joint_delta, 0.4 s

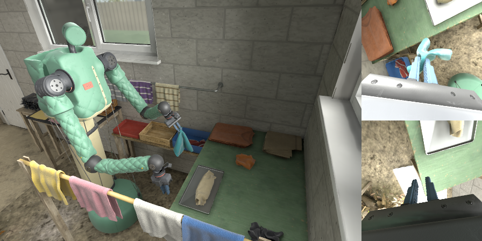R joints 18 5 -3 94 1 -98 -88, 806 -272 936, 24 -7 -97, 97 2 24, 19. L joints 18 18 -27 119 3 -108 -8, 700 166 1069, 42 17 -89, -51 -77 -39, 11. Torso joints 944. Base. Camera 1302 -1014 1974, -38 76 -53, 91 41 -6

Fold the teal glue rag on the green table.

R499500500502500499500500 L542501475486527510441496 B500500500
